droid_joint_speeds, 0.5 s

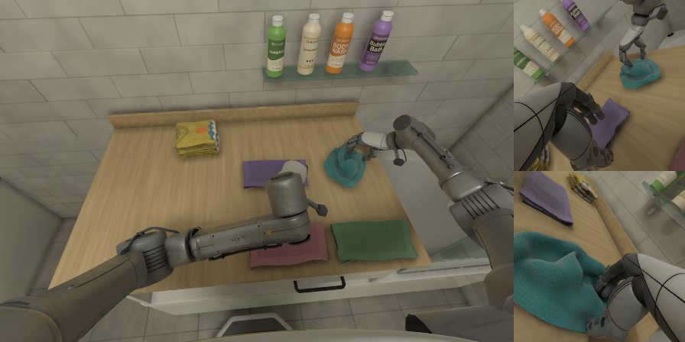R joints 33 46 -23 57 90 -50 -69, 730 -468 884, 21 0 -98, 63 76 14, 44, tips 14 21 134, 25 81 135, 6 80 135, -11 81 131. L joints 35 5 -70 106 -8 -87 57, 521 -150 1003, 17 -1 -98, -89 42 -16, 49, tips 13 -18 134, 25 -84 135, 7 -84 136, -11 -84 131. Torso joints 896. Base. Head -5 52. Camera 155 -8 1589, 60 -5 -80, -8 -100 0

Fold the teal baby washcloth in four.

[-0.01, 0.00, 0.01, -0.01, 0.01, 0.00, -0.02, 0.73, 0.003, 0.026, -0.005, -0.001, -0.014, -0.003, 0.000, -0.007, -0.002, 0.000, -0.011, 0.000, 0.00, 0.00, 0.00, 0.00, 0.00, 0.00, 0.00, 0.52, 0.000, 0.000, 0.000, 0.000, 0.000, 0.000, 0.000, 0.000, 0.000, 0.000, 0.000, 0.000, 0.000, 0.000, 0.000, 0.000, 0.00, 0.00]
